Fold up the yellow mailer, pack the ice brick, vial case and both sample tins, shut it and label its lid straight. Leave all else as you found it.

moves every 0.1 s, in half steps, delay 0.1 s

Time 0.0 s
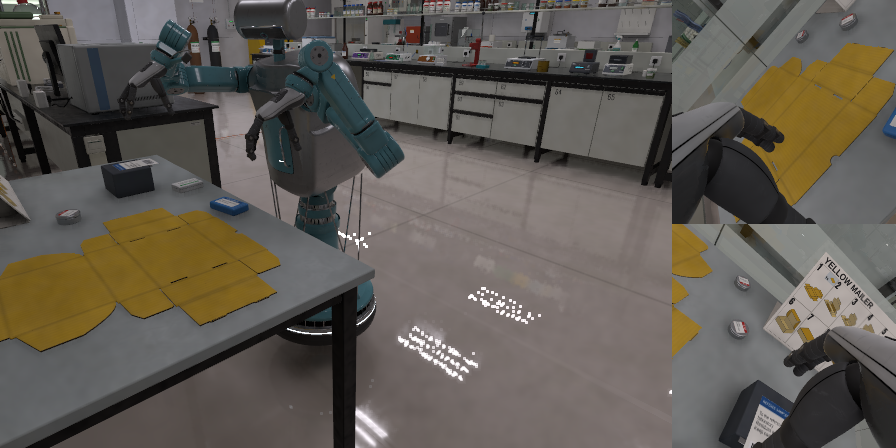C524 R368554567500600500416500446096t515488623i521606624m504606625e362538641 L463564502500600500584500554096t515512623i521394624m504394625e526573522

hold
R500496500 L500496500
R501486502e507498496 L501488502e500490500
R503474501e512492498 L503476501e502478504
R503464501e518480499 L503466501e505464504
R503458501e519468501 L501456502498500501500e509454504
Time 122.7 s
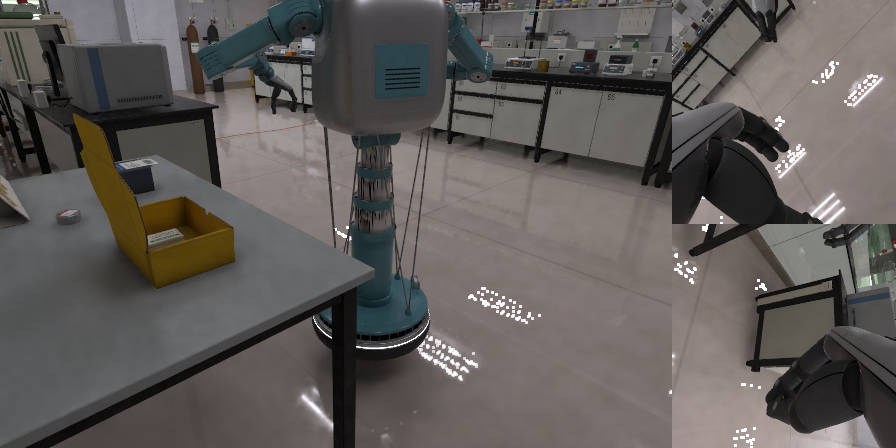C524 R544581739499586550400500497000t514544623i520551625m505549624e635535693 L448574702500600500419500441073t515497625i521409626m504409626e404524622

hold
hold
R514504480488494491500 L498500484493504502500
R529506458479488483500t502506497i500497498m500504500 L496500471484508502500
R537508450474486479500t501481503i501521503m499526504 L497500464482508502500
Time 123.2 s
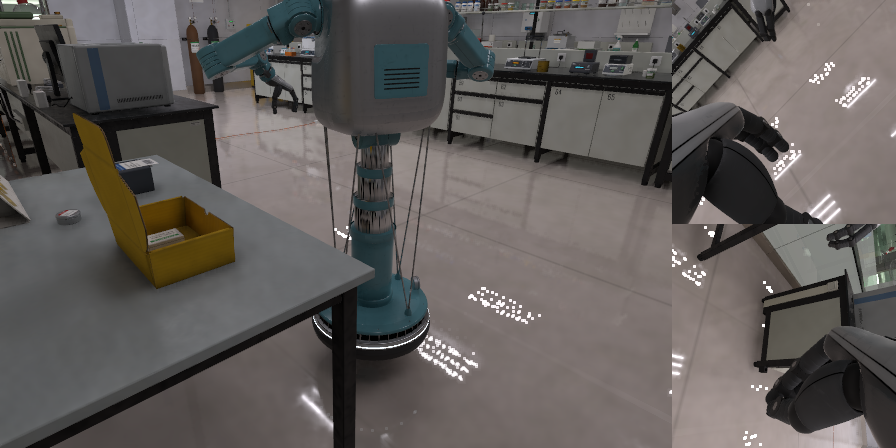C524 R547582736502589546400504495000t514544623i520551625m505549624e637534692 L448574701499600496418497443073t515497625i521409626m504409626e404524624

R537510450474486479500t501462502i501539501m499538503 L497500464482508502500
R534508451474486479500t500456501m500536500 L495500464480508501500
R535510449472486478500i500524498 L497500464480510503500
R535510449472486478500i500512498m500512498 L497500464481510503500
R535510449474486479500i500506499 L497500464482508502500
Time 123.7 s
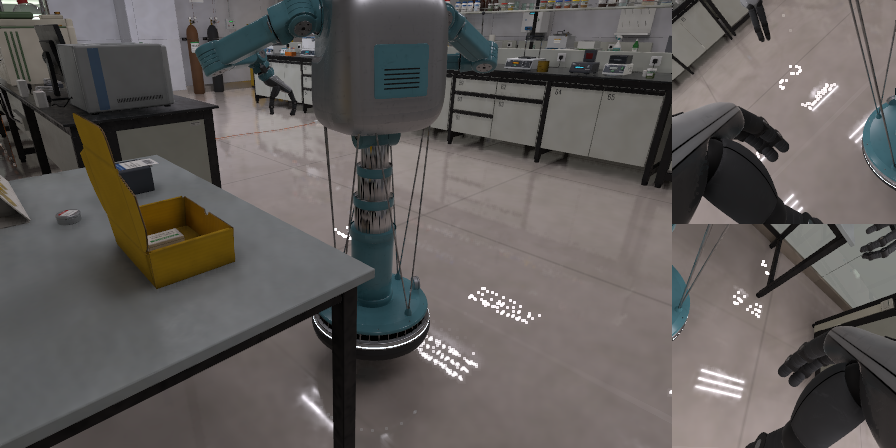C524 R557584721515596524404520479076t515500625i521592626m504591626e640527695 L447574690496598480414486451073t515497625i521409626m504409626e403522624

R534510451474486479500 L495500464480508501500
R535510449472486478500 L495502464480510503500
R535510449472486478500 L497502464481510503500
R534512451474486479500 L497502464482508502500
R535512449474486479500 L497500463480508501500
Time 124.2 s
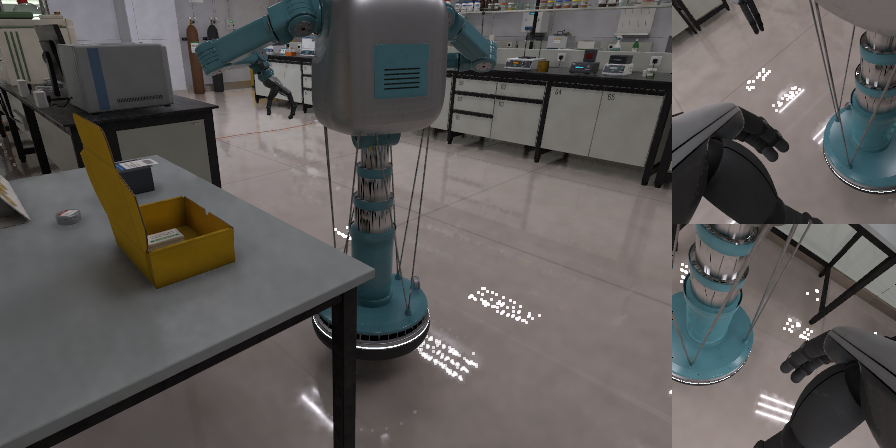C524 R567587707532595504413531461083t515497624i521596626m504595626e639526697 L446575680492593464411477462073t515497625i521409626m504409626e403521624

R532510452476486480500 L496500466482508502500
R520506471484492487500 L497502480489506502500
hold
R500500500499500497500
R500500500
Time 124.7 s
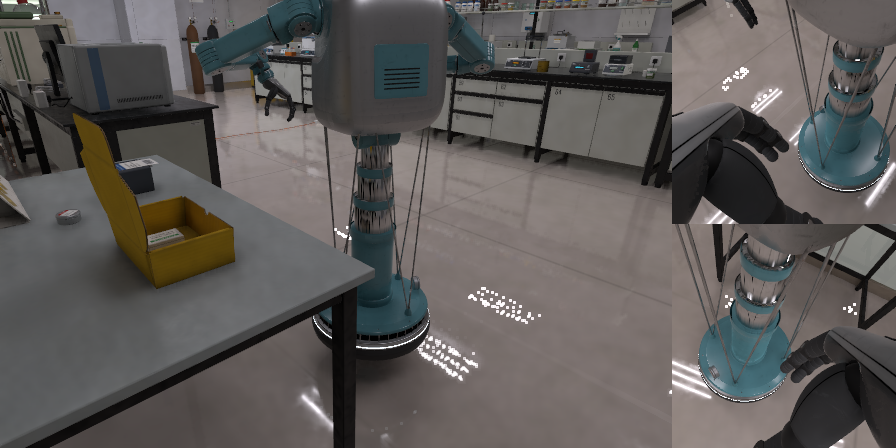C524 R573589699542590494420534450083t515497624i521596626m504595626e638527697 L445575674489589455409473468073t515497625i521409626m504409626e403521625

hold
R500502500500502500500 L499498502
R501506498494514493500 L500496511502496501500
R504512495490526487500 L498494521506492500500
R507514494487532484500 L498494527508490501500
R507514492487532484500 L498494527508490501500
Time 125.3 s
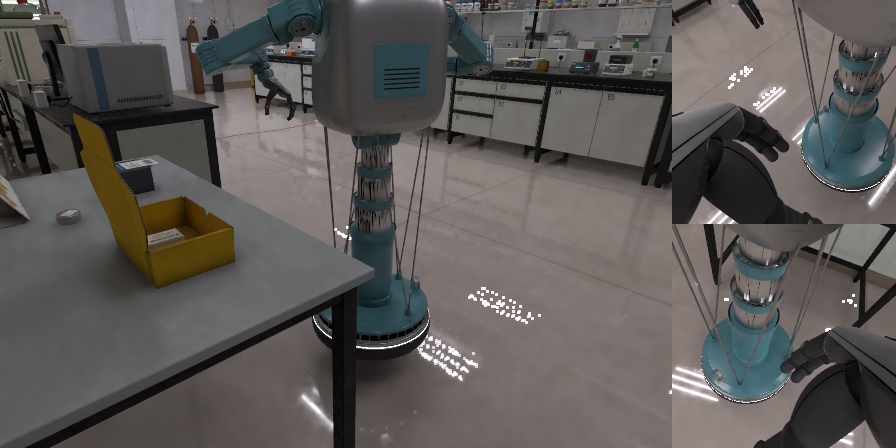C524 R574590698546588486418536456083t515497624i521596626m504595626e637529697 L445574676490589456410473465073t515497625i521409626m504409626e403521625

R508514490487532484500 L499492525508492501500
R509514488487532484500 L497492525508492501500
R509514488487532484500 L496494526506490500500
R506514490488532482500 L498494527507490498500
R506514490488532482500 L499494525509492499500
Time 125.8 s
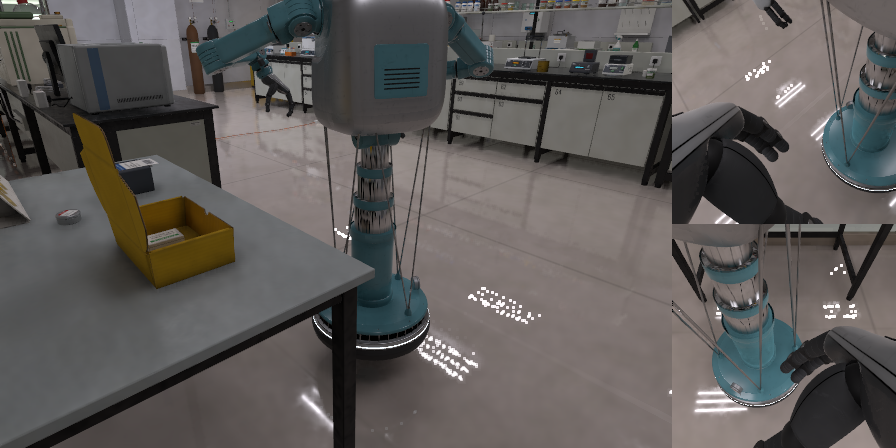C524 R576593694550577461414545476083t515497624i521596626m504595626e637530696 L444572683493592462414475456073t515497625i521409626m504409626e403521627

R507514488488532482500 L499494525508492501500
R507514488488532482500 L499492525508492501500
R507512488488530482500 L498492527508490501500
R506512490488530482500 L499494525508490501500
R504514489488530480500 L499494525506492500500
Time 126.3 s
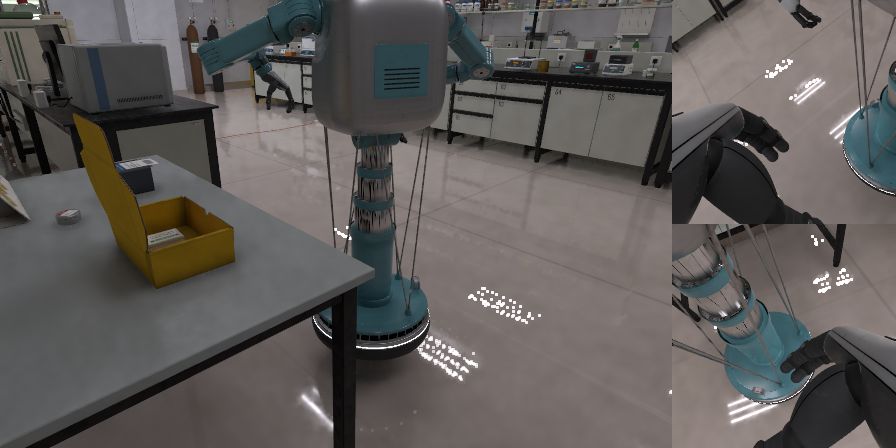C524 R578596690547563438418557495083t515497624i521596626m504595626e637532695 L444570691496595468418479447073t515497625i521409626m504409626e403521628

R505514487486530480500 L499494525508492501500
R507512488486530480500 L496494526508492501500
R506512490488530480500 L497494525508490501500
R504512489488530480500 L499492525507490498500
R504514489486530480500 L499494525507492498500
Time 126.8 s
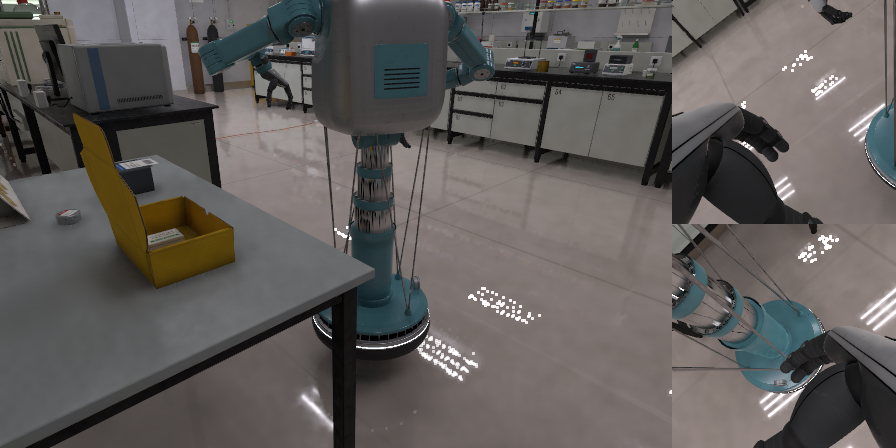C524 R579599687538546420431572509083t515497624i521596626m504595626e637533693 L443569698497597475423482439073t515497625i521409626m504409626e404521630

R506514490486528480500 L499494525508492501500
R507514488487528478500 L499494525508492501500
R507512488487528478500 L499494525508492501500
R506512490487528478500 L497494525508490501500
R506514490487528478500 L499492525508490501500
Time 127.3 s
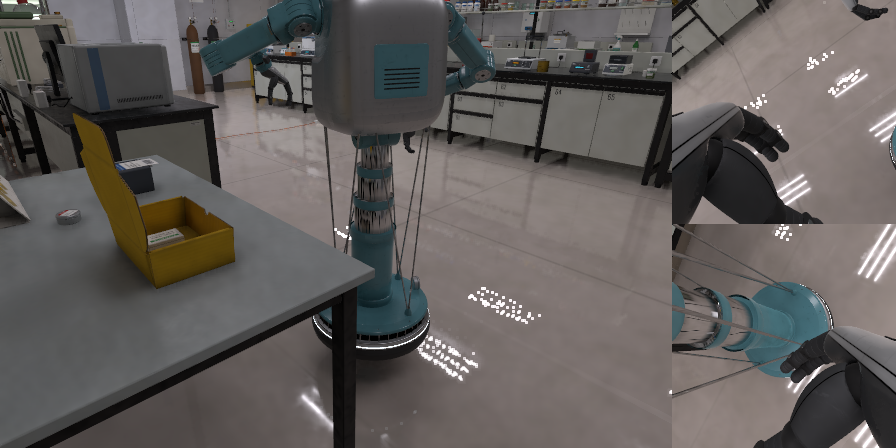C524 R580602683522530407450585515083t515497624i521596626m504595626e637534691 L443567705499598481427486433073t515497625i521409626m504409626e404522632

R506514490487528478500 L499492525508492501500e499494508
R506514490485528477500 L499494525506492500500
R506514490485528477500 L497494525506492500500
R507514488485526477500 L499494525509490499500
R507514488486526475500 L499494525508490501500
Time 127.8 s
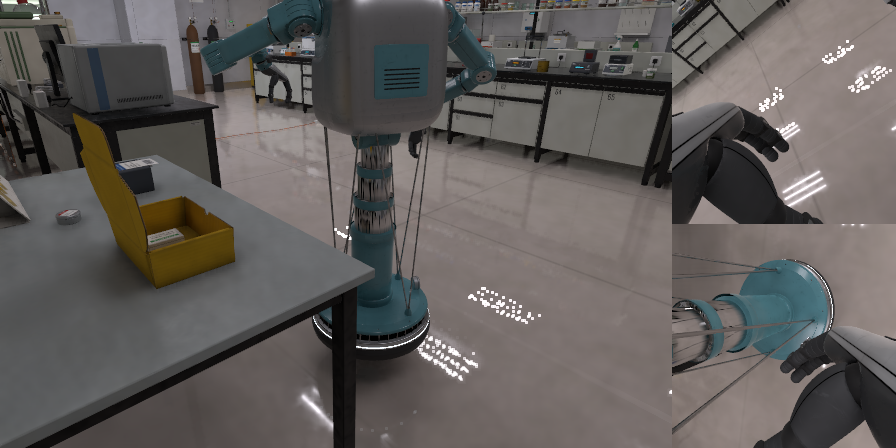C524 R580605680501514401473595514083t515497624i521596626m504595626e637536689 L443566712500599487433490426073t515497625i521409626m504409626e405521634

R509514488486526475500 L499494523508492501500
R509514488486526475500 L497494525508492501500
R509514488486524475500 L499494525506492500500
R509516488486524475500 L499494525506492500500
R511516489486524475500 L499494525508492501500
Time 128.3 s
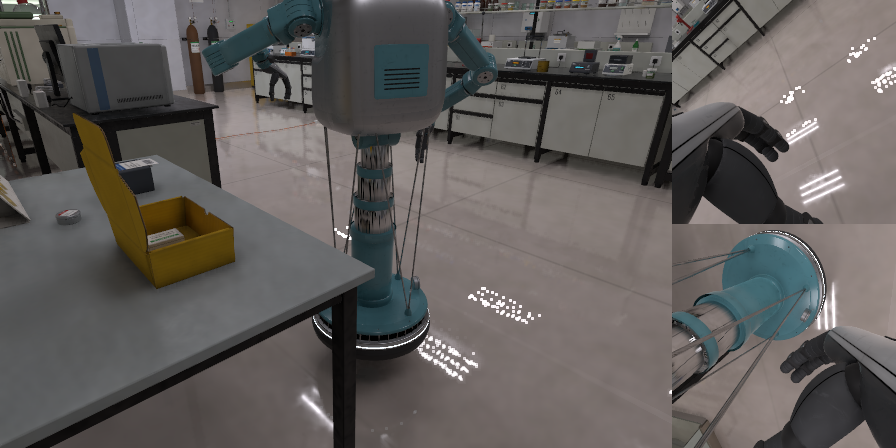C524 R582608677479503402497600504083t515497624i521596626m504595626e638537687 L442564719500600494440495420073t515497625i521409626m504409626e405522636

R510514487486526475500 L498494523508492501500
R510514487487524478500 L499494519506492500500
R507508492491514486500 L500498511
hold
hold
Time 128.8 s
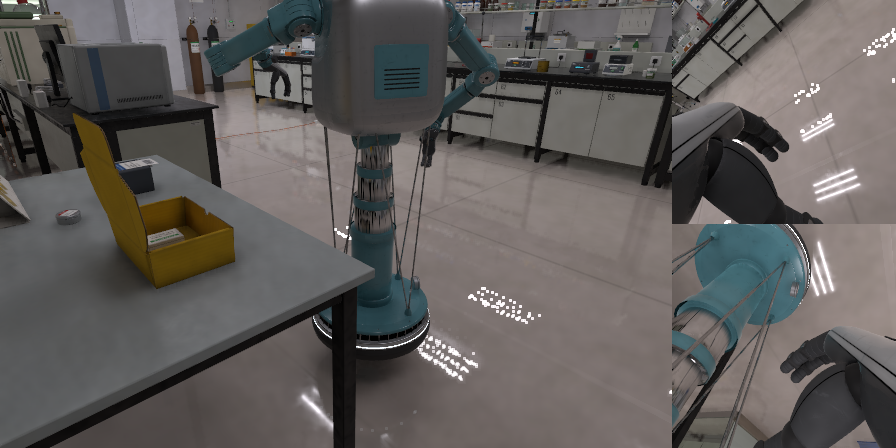C524 R583612674460498408517598491083t515497624i521596626m504595626e638537685 L442563724500600500445500417073t515497625i521409626m504409626e406522638

hold
R504506495494510489500
R511514489487520478500
R514516486484524474500
R514516486484522474500
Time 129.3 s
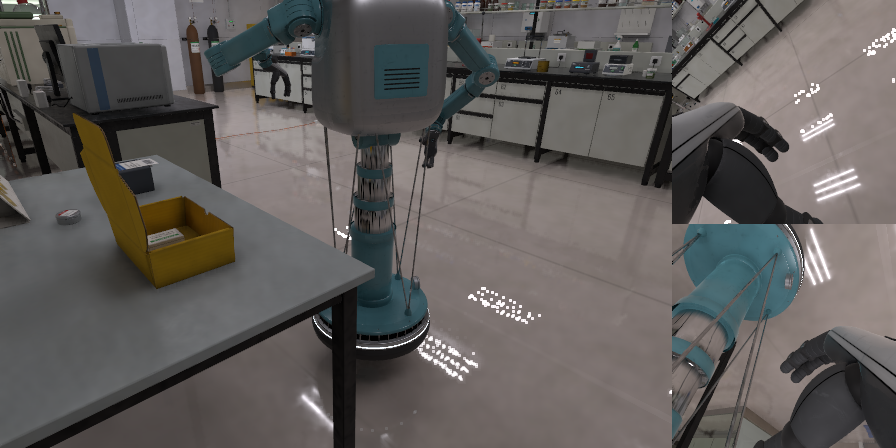C524 R584613673453497412524596484083t515497624i521596626m504595626e638538684 L442563724500600500445500417073t515497625i521409626m504409626e406522638

R515516484484522474500
R515514484484522474500
R515514484483522472500
R515514484483522472500
R515516482482522474500
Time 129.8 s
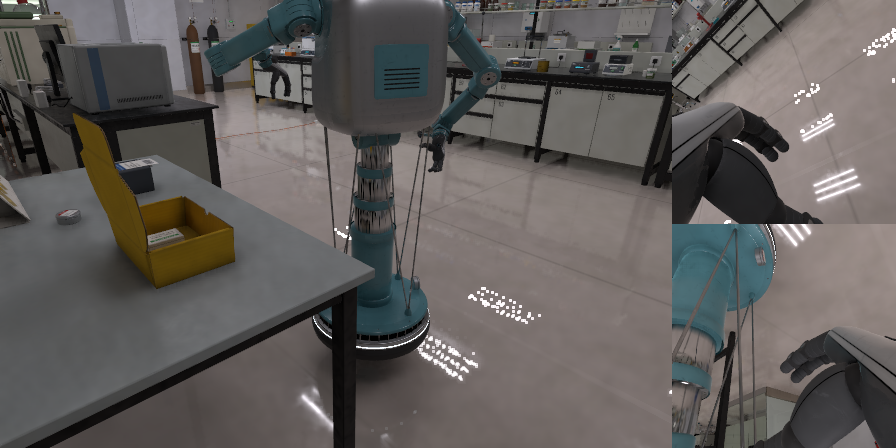C524 R587617670435498424540584464083t515497624i521596626m504595626e639538682 L442563724500600500445500417073t515497625i521409626m504409626e406522638

R517516483482522474500
R518514481482520474500
R518512481483520472500
R518514481483520472500
R519514479482520474500
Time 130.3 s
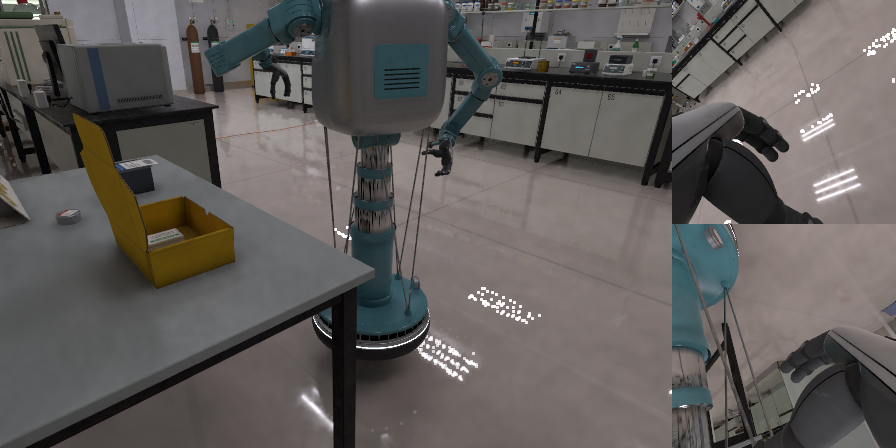C524 R591621665422505438550565442083t515497624i521596626m504595626e639539679 L442563724500600500445500417073t515497625i521409626m504409626e406522638

R520512478482520474500
R521512478480520473500
R521512478480518473500
R520512478480518473500
R522510476481518471500
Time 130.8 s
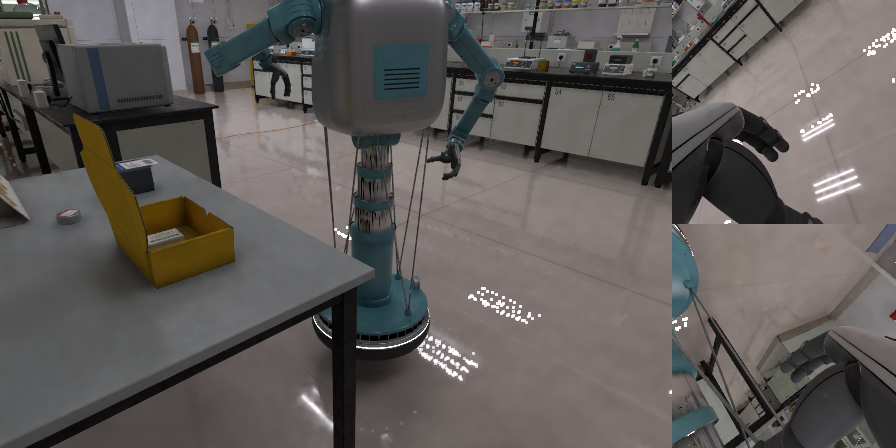C524 R596625660414516451551541424083t515497624i521596626m504595626e640540677 L442563724500600500445500417073t515497625i521409626m504409626e406522638

R523510475481518471500
R523508475480518473500
R524508473480518473500
R524508473480518473500
R521508474482516476500
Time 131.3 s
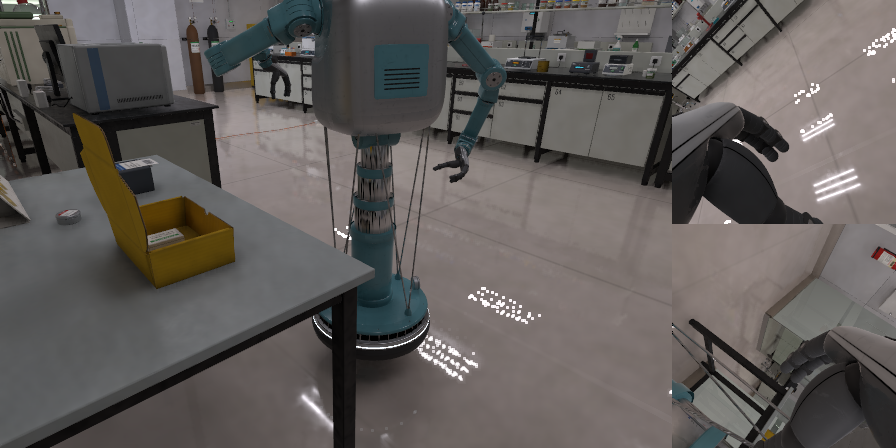C524 R602628654413530462543513411083t515497624i521596626m504595626e640540673 L442563724500600500445500417073t515497625i521409626m504409626e406522638

R513504484487510484500
hold
R500500500
hold
hold
R500504500 L500504500
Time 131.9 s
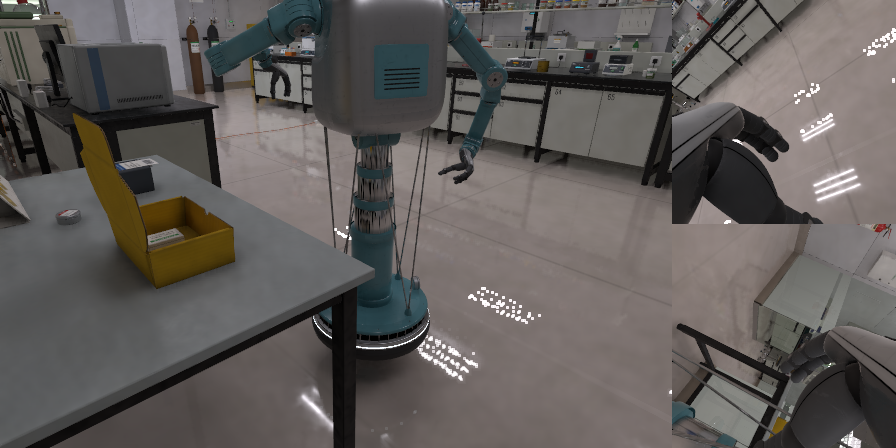C524 R605629651414538466537500407083t515497624i521596626m504595626e640540672 L442563724500600500445500417073t515497625i521409626m504409626e406522638

R500510500e500510500 L500510500e500514500
R500518500e500518500 L500520500e500526500
R500524500e503524499 L499526502e499534502
R500530500e501532498 L499532502e499538502
R501538498e498540499 L500540500e497546501
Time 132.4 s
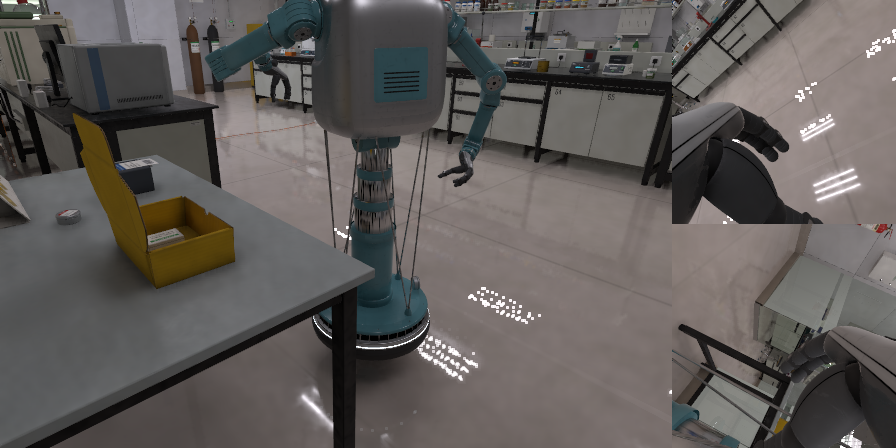C524 R605633651414537466537500407083t515497624i521596626m504595626e640544672 L442566724500600500445500417073t515497625i521409626m504409626e406527638

R500546500e496546500 L500546500e497550501
R500552500e491552501 L500552500e497552501
R500552500e491550501 L500552500e497552501
R500544500e497544503 L500546500e495548502
R500542500e499542504 L500544500e495548502
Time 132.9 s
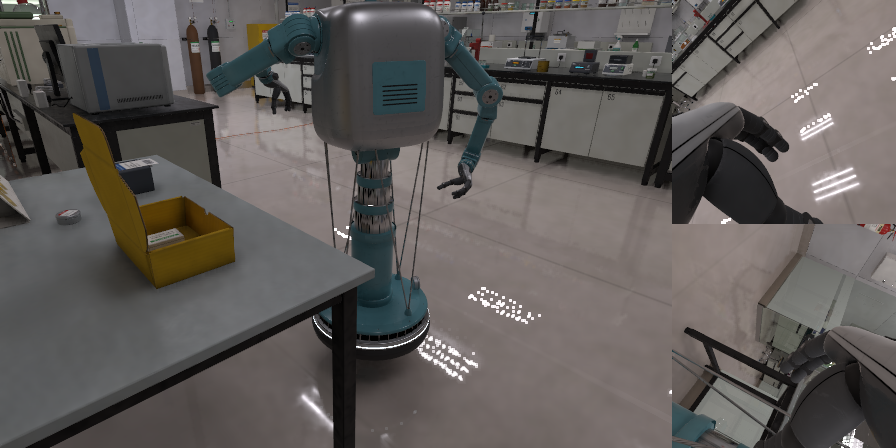C524 R605645650414537466537500407083t515497624i521596626m504595626e638556672 L442579724500600500445500417073t515497625i521409626m504409626e406540638

R500542500e499542504 L500542500e495546502
R500542500e497542503 L500544500498500499500e495546502
R500540500e499540504 L500540500e494544504
R501542498498500499500e498540506 L500542500e495546502
R500540500e500540506 L500542500e493546502
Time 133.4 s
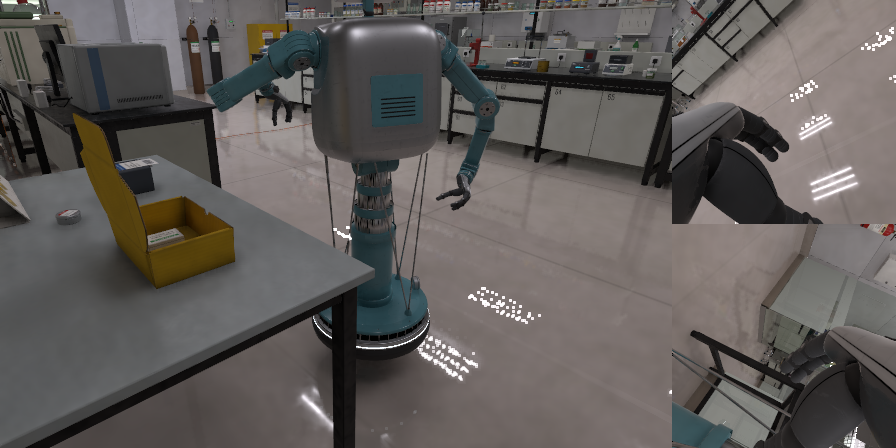C524 R605656650414537466537500407083t515497624i521596626m504595626e638567672 L442591724500600499445499417073t515497625i521409626m504409626e405552639

R500542500e499540504 L500544500e493546502
R500542500e500538504 L499542502e492544503
R500544500e498542506 L500544500e493546502
R500542500e498540506 L500542500e493546502
R500540500e499538504 L500542500e493546502
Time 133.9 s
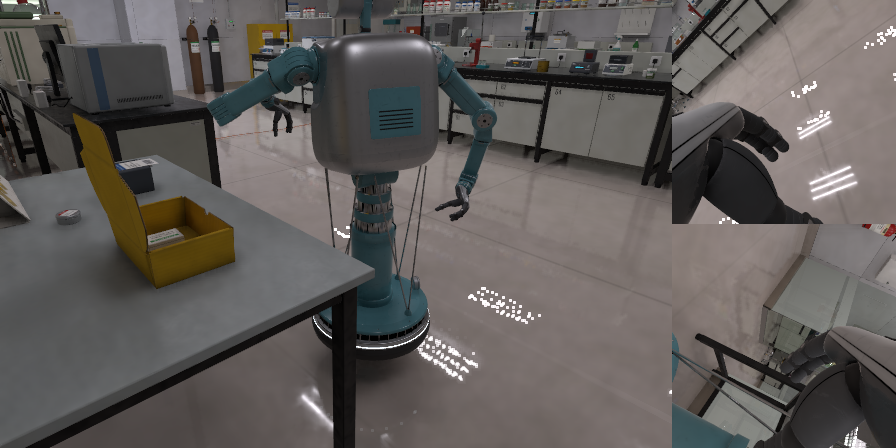C524 R605668650414537465537499407083t515497624i521596626m504595626e637578674 L442602724500600499445499417073t515497625i521409626m504409626e403565640

R500542500e498540506 L500544500e493546502
R500542500e498540506 L500544500e492546503
R500544500e496542505 L500544500e492546503
R501542498e498540506 L500542500e492546503
R500544500e495542507 L500544500e492546503
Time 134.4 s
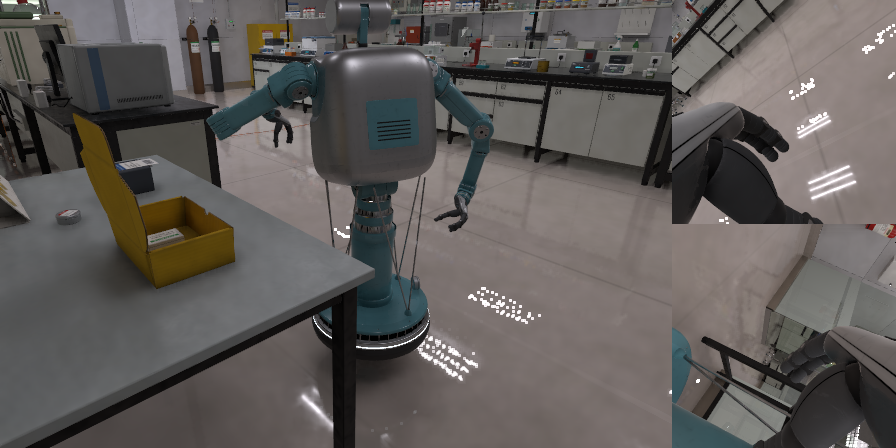C524 R605679650414537465537499407083t515497624i521596626m504595626e637589675 L442614724500600499445499417073t515497625i521409626m504409626e401577640

R500542500e497540507 L500542500e492544503
R500542500e495540507 L500542500e492544503
R500540500e498538506 L500538500e492542503
R500540500e498538506 L500540500e492542503
R500542500e498538506 L500542500e492542503
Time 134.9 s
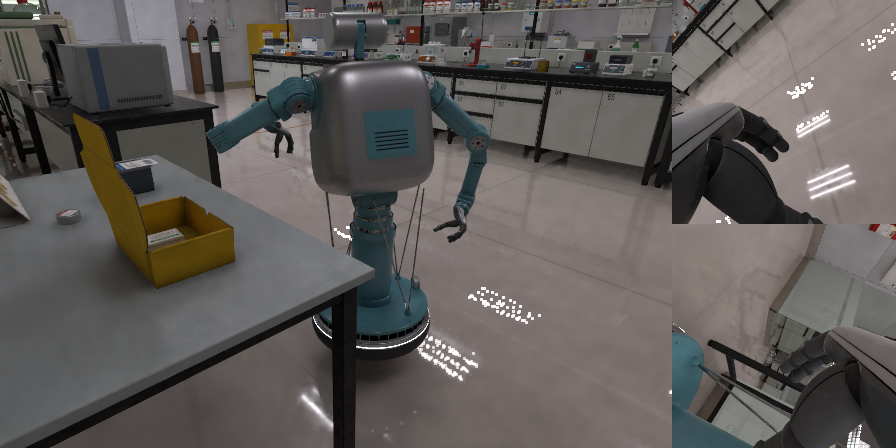C524 R605690650414537465537499407083t515497624i521596626m504595626e636600677 L442625724500600499445499417073t515497625i521409626m504409626e399589641

R500544500e495542507 L500544500e492544503
R500542500e495540507 L500542500e491544505
R500542500e497540507 L500540500e491542505
R500542500e495540507 L500542500e491544505
R500544500e495542507 L500542500e492544503
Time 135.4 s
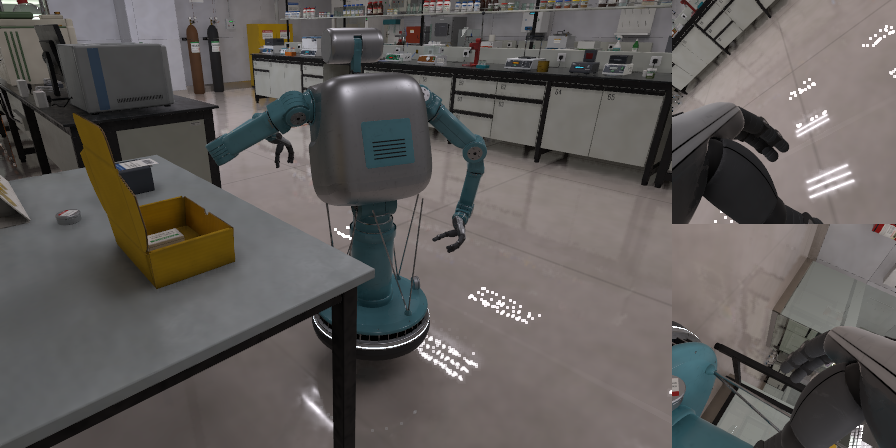C524 R605702650414537465537499407083t515497624i521596626m504595626e634611679 L442636724500600499445499417073t515497625i521409626m504409626e396600642

R500544500e493542506 L500542500e492544503
R499544502e493542506 L500542500e492542503
R499538502e496536505 L500538500e490540503
R499532502502500501500e502530505 L500528500e490536505
R500524500e503522503 L500520500e490530505
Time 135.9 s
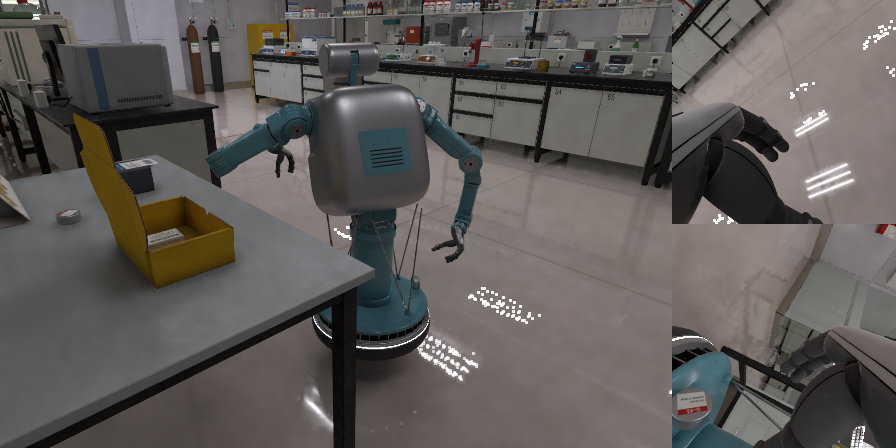C524 R605713650414537465537499407083t515497624i521596626m504595626e633622681 L442647724500600499445499417073t515497625i521409626m504409626e394612643

R500518500e502516501 L500514500500500500500e495520502
R499510502
hold
hold
L500504500500500500500
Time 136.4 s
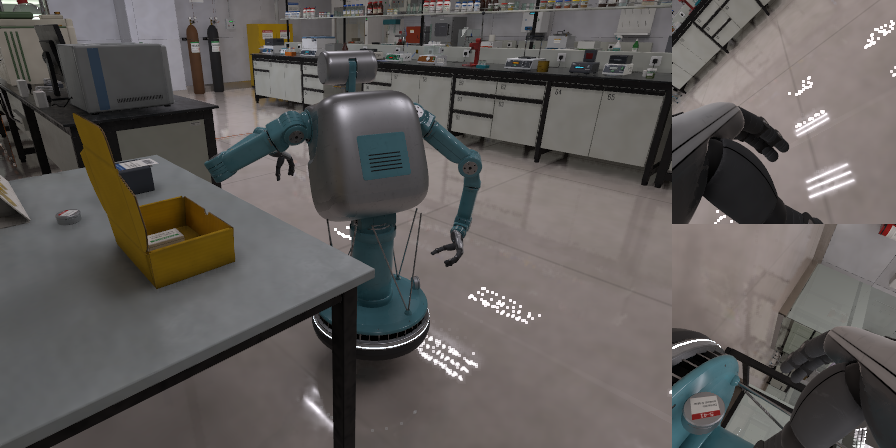C524 R605717651414537466537500407083t515497624i521596626m504595626e633626681 L442650724500600500445500417073t515497625i521409626m504409626e393616644

hold
hold
R495510491503504503500
R488524480507510509500
R480534473510514513500
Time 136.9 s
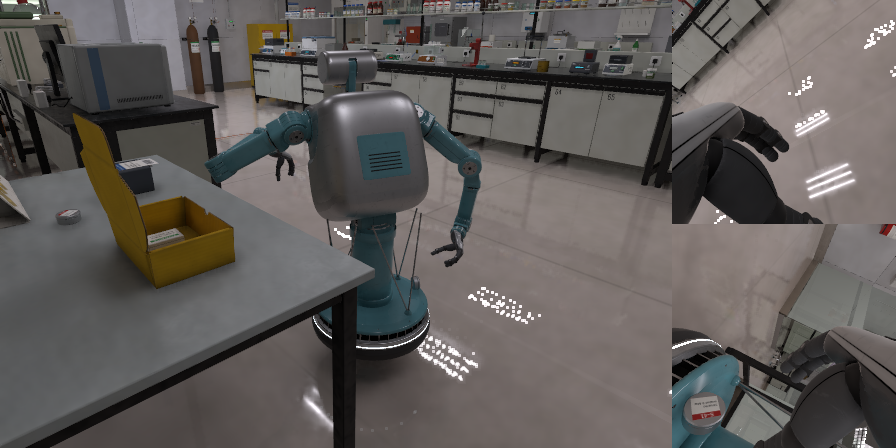C524 R605717650413537467536501407083t515497624i521596626m504595626e632627681 L442650724500600500445500417073t515497625i521409626m504409626e393616644

R477536472511514511500
R476536473509512510500
R475534475509512510500
R472532478508510507500
R471530480507508505500
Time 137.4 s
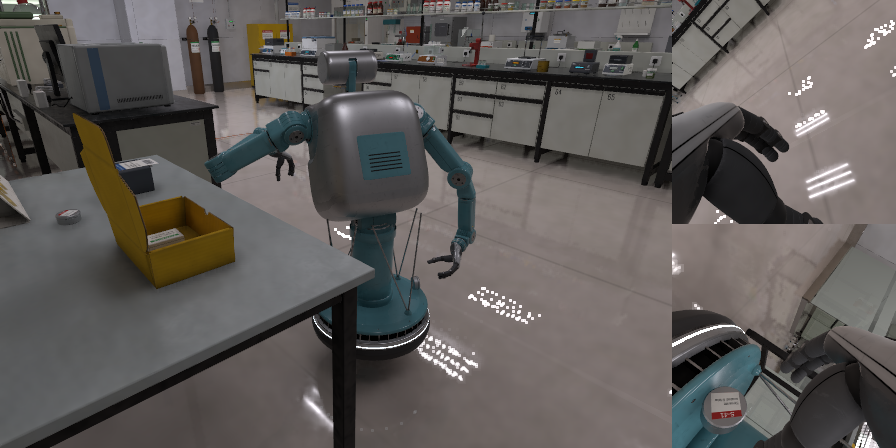C524 R599726644406529481524512404083t515497624i521596626m504595626e622637675 L442650724500600500445500417073t515497625i521409626m504409626e393616644

R470528484505506504500
R468526488503504503500
R469522490503502503500
R471518493
R476514495
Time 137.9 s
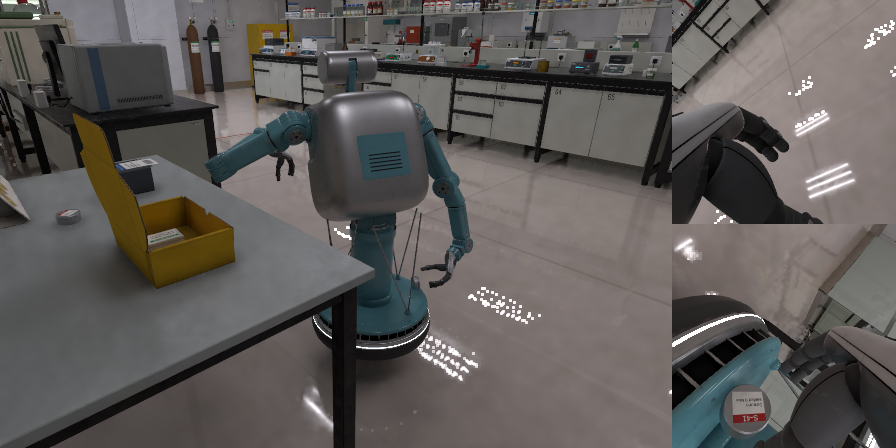C524 R590733640404526487517518403083t515497624i521596626m504595626e608646676 L442650724500600500445500417073t515497625i521409626m504409626e393616644

R482510497
R484508498
R484508498
R486506499
R486506499
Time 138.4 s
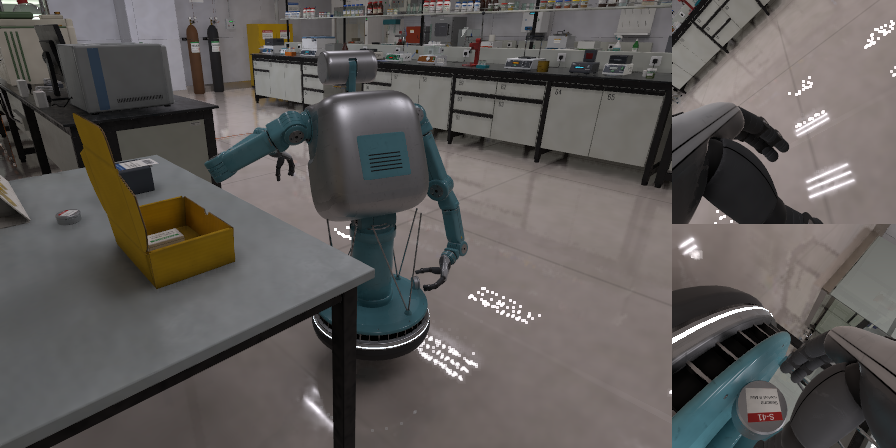C524 R585736639404525487518518403083t515497624i521596626m504595626e603649677 L442650724500600500445500417073t515497625i521409626m504409626e393616644

R484506496
R484506498
R486506499
R487506499
R492504499
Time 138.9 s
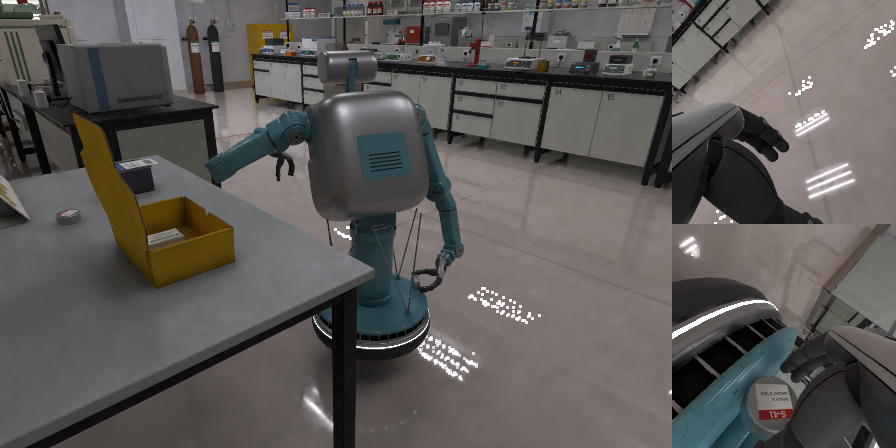C524 R581737639404526487518518403083t515497624i521596626m504595626e601650676 L442650724500600500445500417073t515497625i521409626m504409626e393616644

hold
R498500499
hold
hold
Rt500505500i500496500m500495500
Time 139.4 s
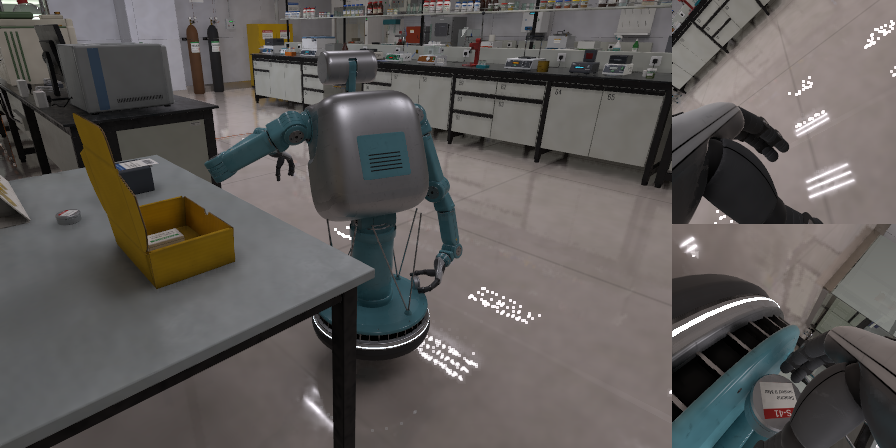C524 R580738638404526487518518403083t515497624i521596626m504595626e600650676 L442650724500600500445500417073t515497625i521409626m504409626e393616644

hold
Rt500505500i500496500
Rt500504500i500496500m500495500
Rt500504500i500496500m500495500
Rt500504500i500496500m500495500
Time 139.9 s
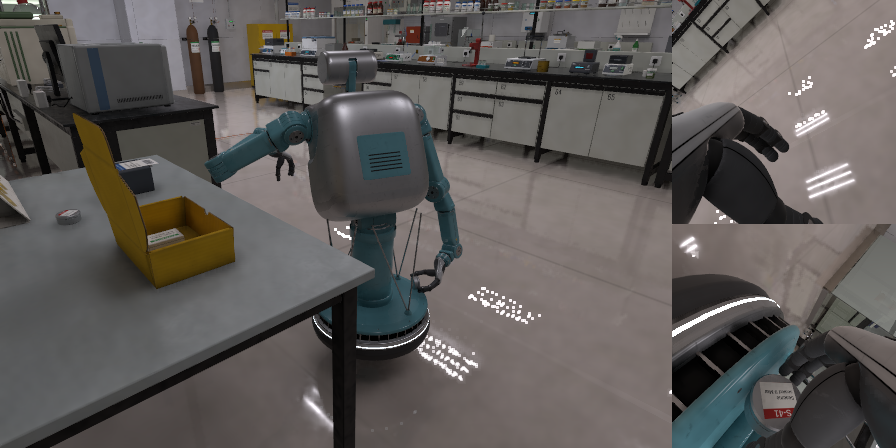C524 R580738638404526487518518403071t515504624i521590625m504589626e600650676 L442650724500600500445500417073t515497625i521409626m504409626e393616644

Rt500504500i500495500m500495500
Rt500504500i500495500m500495500
Rt500504500i500495500m500495500
Rt500504500i500495500m500495500
Rt500504500i500495500m500495500
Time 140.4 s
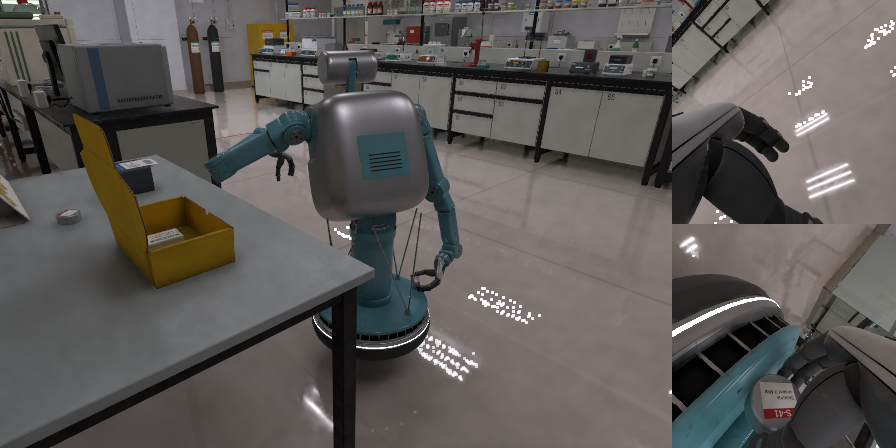C524 R580738638404526487518518403057t515510624i521583625m504581626e600650676 L442650724500600500445500417073t515497625i521409626m504409626e393616644

Rt500504500i500495500m500494500
Rt500504500i500495500m500494500
Rt500499500i500499500m500499500
Rt500511499i500494499m500497499
Rt501522497i500489498m500494498
Rt502528495i499484497m500491497
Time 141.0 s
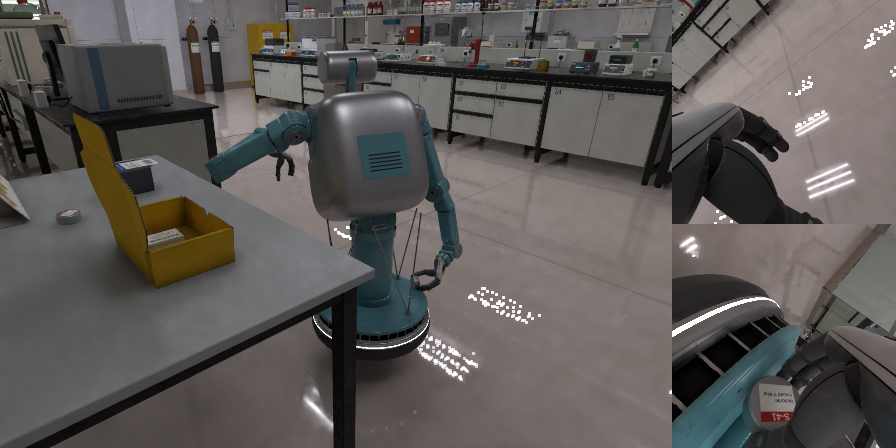C524 R580738638404526487518518403050t515512624i521577625m504576626e600650676 L442650724500600500445500417073t515497625i521409626m504409626e393616644

hold
Rt502527494i499482496m501488497
hold
hold
R504496501
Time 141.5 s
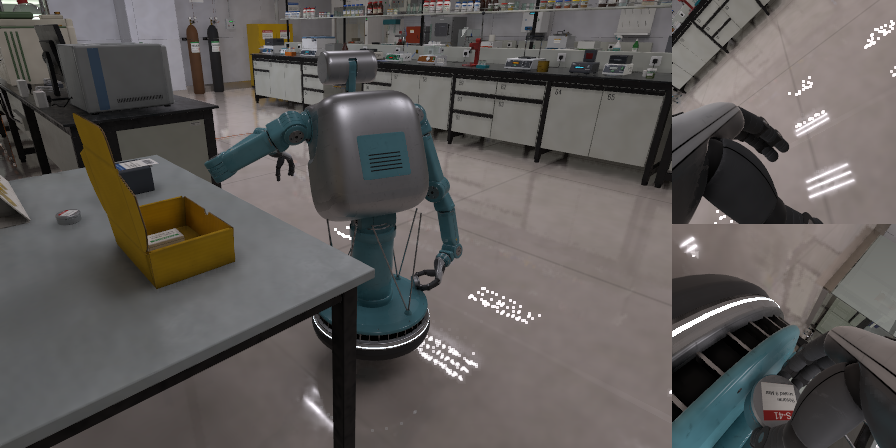C524 R580738638404526487518518403046t516515624i521576625m504575625e600650676 L442650724500600500445500417073t515497625i521409626m504409626e393616644

R506490502
R506484500
R508482501
R520478504
R534472507
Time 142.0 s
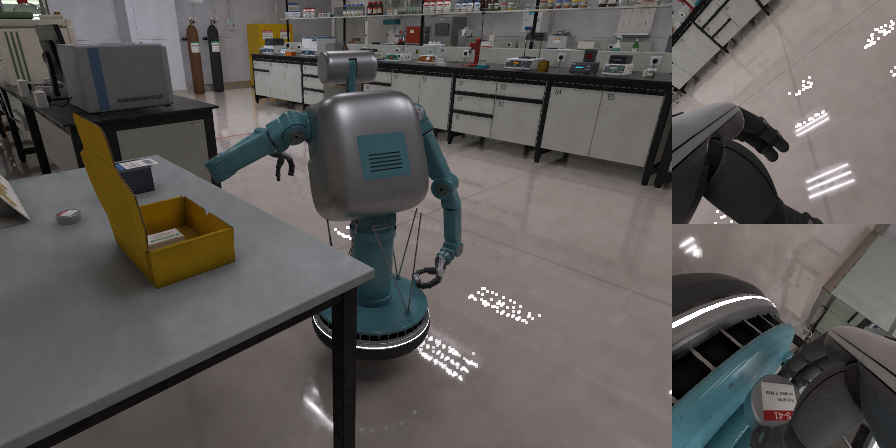C524 R581735639404526487518518403046t516515624i521576625m504575625e609645672 L442650724500600500445500417073t515497625i521409626m504409626e393616644

R539470511
R540470513
R538470517
R538472517
R538472519
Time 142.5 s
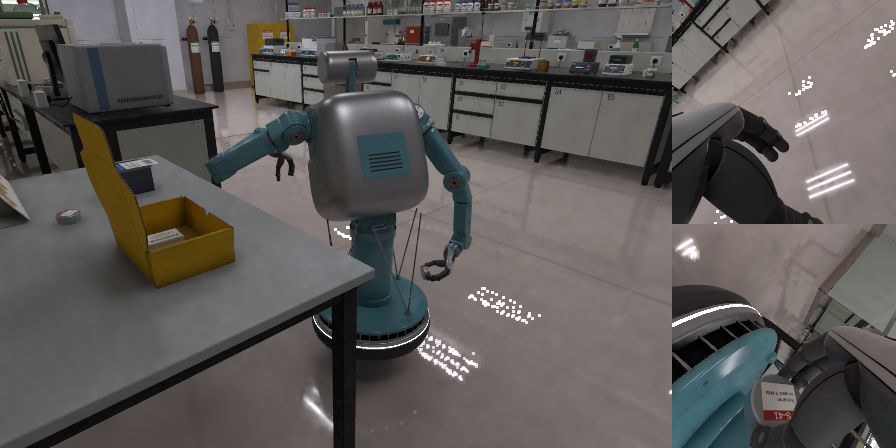C524 R591727642404526487518518403046t516515624i521576625m504575625e620637671 L442650724500600500445500417073t515497625i521409626m504409626e393616644

R539472522
R539474522
R538474523
R536474523
R534476522
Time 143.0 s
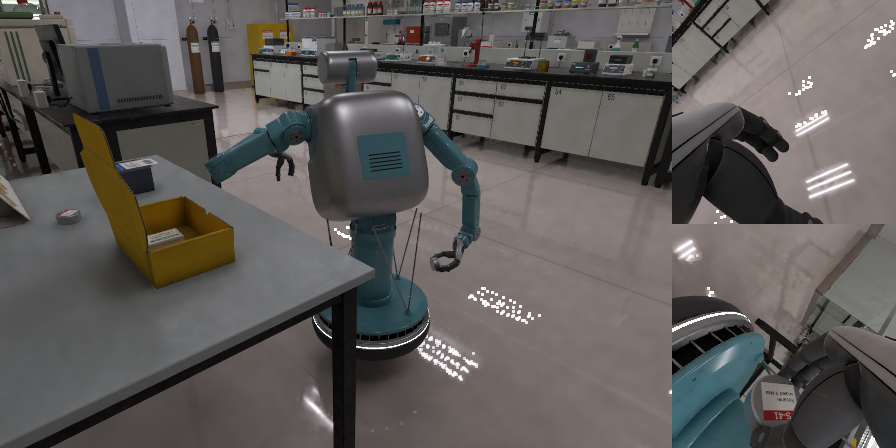C524 R601720647404526487518518403046t516515624i521576625m504575625e627631673 L442650724500600500445500417073t515497625i521409626m504409626e393616644

R520486514
R507494505
hold
Rt500527494
hold
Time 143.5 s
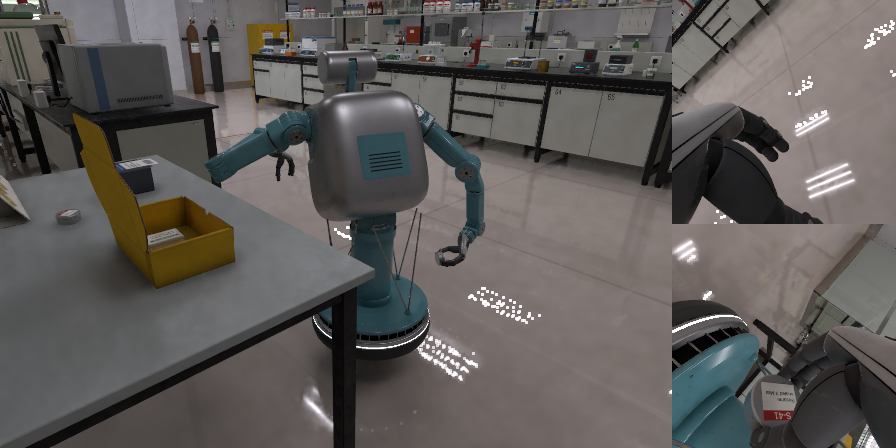C524 R606717650404526487518518403046t516515624i521576625m504575625e630628674 L442650724500600500445500417073t515497625i521409626m504409626e393616644

R500498500 L501496498
R500492500e502490501 L501488498e501490496
R502482501e503482497 L500478500502500501500e504482495
R502476501e502476490 L500472500e506476496
R499470502e503470486 L500468500e508470497
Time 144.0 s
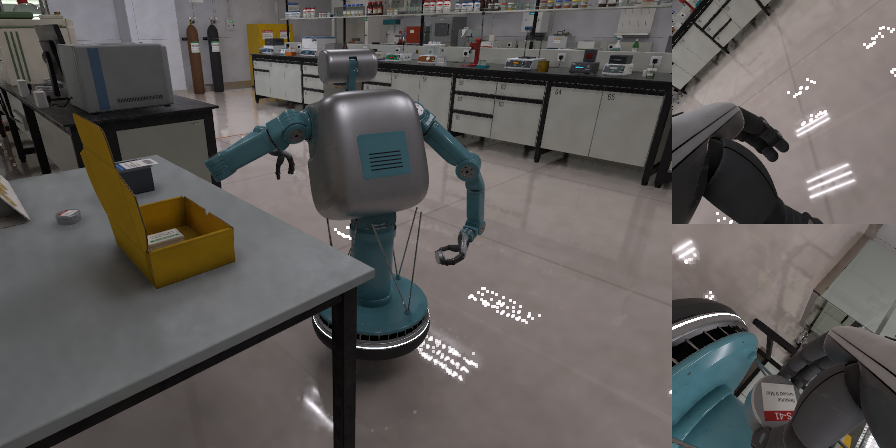C524 R606715651404526487518518403046t514515624i521576625m504576626e630626674 L442647724500600500445500417073t515497625i521409626m504409626e393614644

R497462501e506462485 L500460500e509464495
R500454500502500501500e510454485 L500452500e509458495
R500448500e514448482 L500448500e508456497
R499450502e513450484 L500448500e508456497
R500452500e510454485 L500452500e509458495
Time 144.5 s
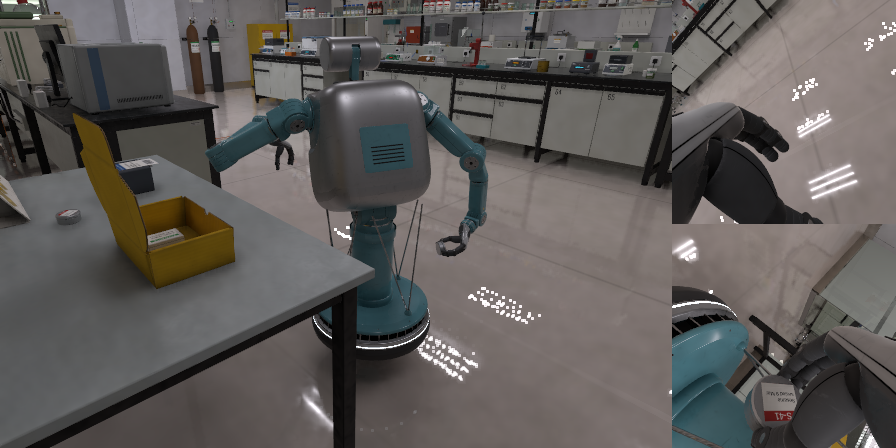C524 R606704651404526488518519403046t514515624i521576625m504576626e632615670 L442636724500600501445500417073t515497625i521409626m504409626e395604643

R500454500e508456486 L500454500e509458495
R500456500e505458487 L500456500e509458495
R500458500e505460487 L502458501502500501500e509458493
R501460498t502527494e503462488 L500460500e509460493
R499458497e504462489 L500458500e509460495
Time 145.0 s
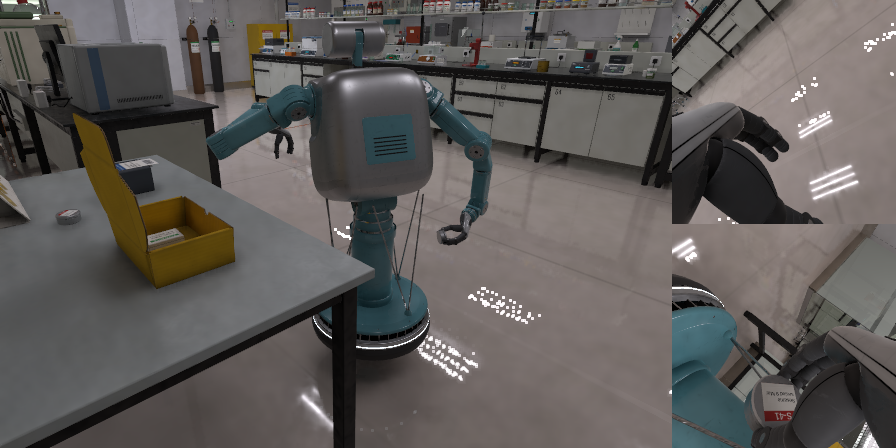C524 R606692651404526488518519403046t514515624i521576625m504576626e635604666 L442623724499600501445500417073t515497625i521409626m504409626e398593642

R500458500e504462489 L500460500e510460495
R499456502e504460489 L500458500e510458497
R500458500e504462489 L500458500e509456495
R500456500e506460490 L500456500e508456497
R500458500e504460489 L500458500e510458497
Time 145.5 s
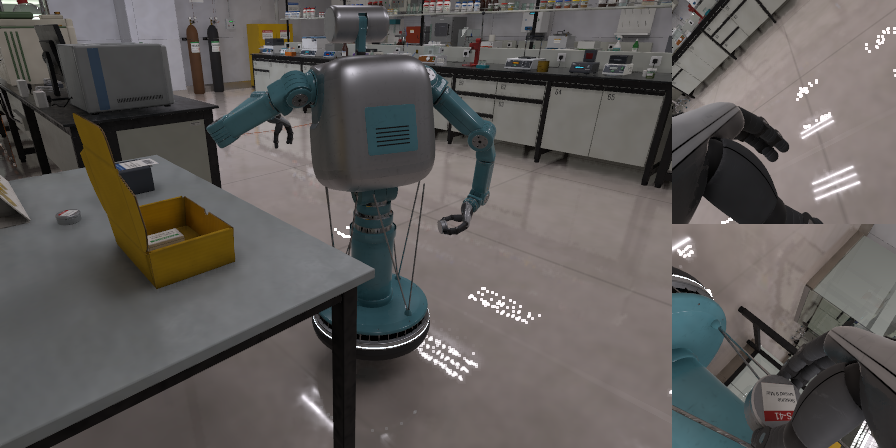C524 R605680651404525488518519403046t515515624i521576625m504576626e636593663 L442612724499600501445501417073t515497625i521409626m504409626e400581641

R500458500e504462491 L500458500e510458497
R500456500e504460491 L500456500e510458497
R501458498e504460491 L500458500e510456497
R500456500e504460491 L500458500e508456497
R500458500e504460491 L500458500e508458497
